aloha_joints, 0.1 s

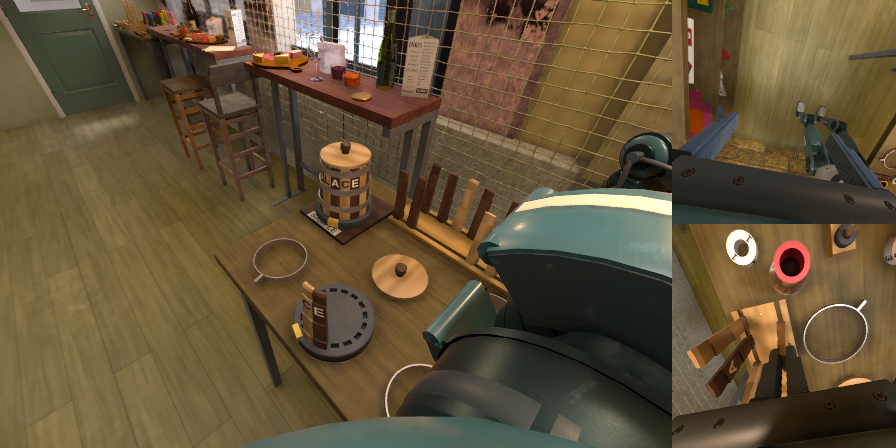R joints 96 142 -96 109 -96 89 148, 61 -617 1024, 0 0 -100, 2 100 0, 7. L joints -6 124 22 95 126 -100 17, 372 412 1297, 0 0 -100, 0 -100 0, 110. Torso joints 489. Base. Head -43 41. Camera 91 -57 1425, 55 -51 -66, -68 -73 0
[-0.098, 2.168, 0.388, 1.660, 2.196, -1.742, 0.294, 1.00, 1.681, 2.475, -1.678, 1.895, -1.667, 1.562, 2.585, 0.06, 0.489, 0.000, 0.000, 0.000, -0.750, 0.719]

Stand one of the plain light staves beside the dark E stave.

[-0.097, 2.168, 0.388, 1.659, 2.196, -1.743, 0.294, 1.00, 1.685, 2.476, -1.645, 1.898, -1.659, 1.597, 2.584, 0.00, 0.489, 0.000, 0.000, 0.000, -0.748, 0.720]
